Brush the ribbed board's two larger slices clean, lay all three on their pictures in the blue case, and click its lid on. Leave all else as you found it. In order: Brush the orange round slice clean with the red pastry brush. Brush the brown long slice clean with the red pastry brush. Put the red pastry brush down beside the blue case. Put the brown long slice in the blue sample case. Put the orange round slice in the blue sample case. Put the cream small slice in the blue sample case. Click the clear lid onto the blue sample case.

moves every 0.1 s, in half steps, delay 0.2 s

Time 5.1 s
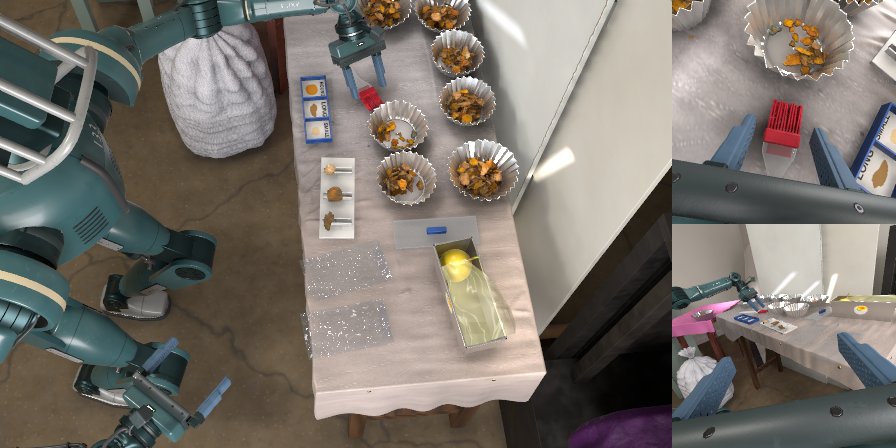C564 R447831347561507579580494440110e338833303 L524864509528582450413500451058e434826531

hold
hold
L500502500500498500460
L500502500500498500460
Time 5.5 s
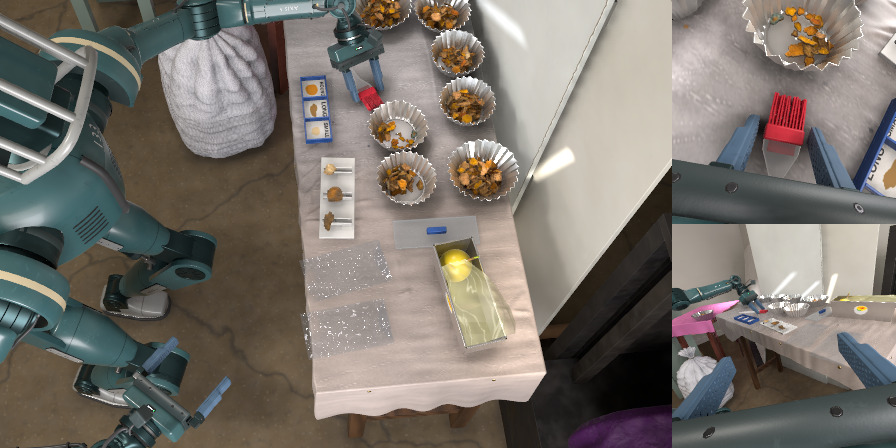C564 R447831347561507579580494440110e338833303 L523867510529582450413501451052e433827530

L500502500500500500460
L502502500500500500490
L502502500500500500490
L500502500500500500490
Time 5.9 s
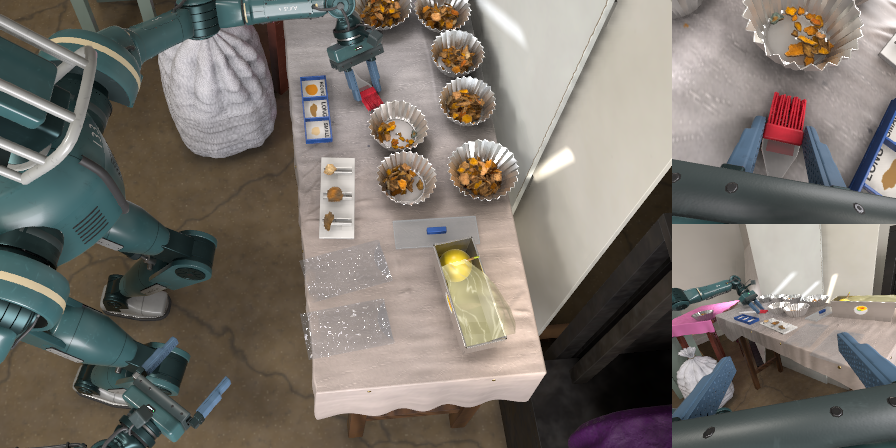C564 R447831347561507579580494440110e338833303 L523867510529582450413500451040e433827530

hold
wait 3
L500476498e502498500
L498450494
L497424490500498500500
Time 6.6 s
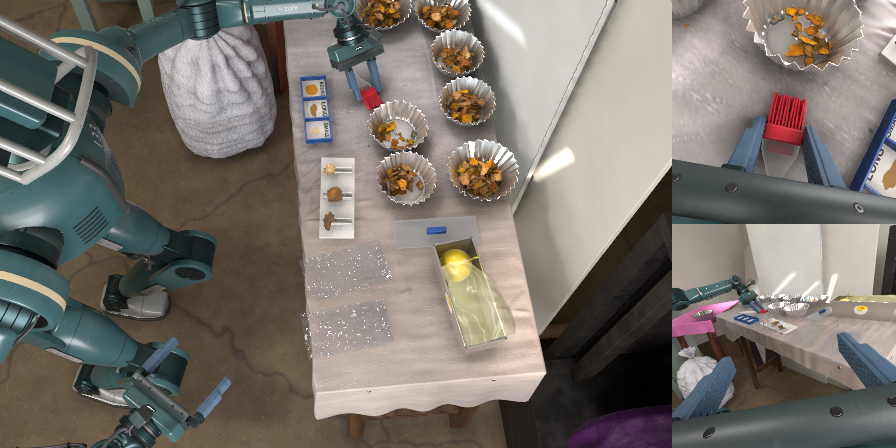C564 R447831347561507579580494440110e338833303 L523867510529582450413500451040e433827530

L495416484502498502500
L490418469502494504500
L481432451504488506500
L474460429506482508500
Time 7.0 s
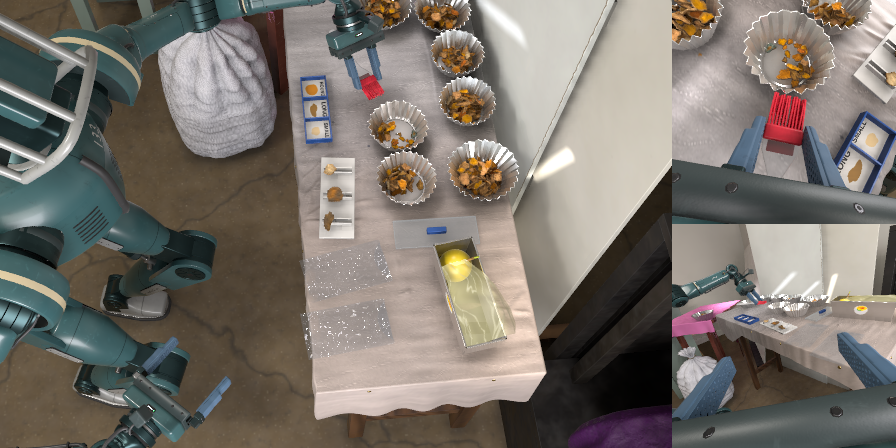C564 R447831347561507579580494440110e338833303 L523851507529582451414500449040e433823532

L469482416509480510500
L464496406509478512500e506512492
L464500406509476512500e517518481
L464502404509476512500
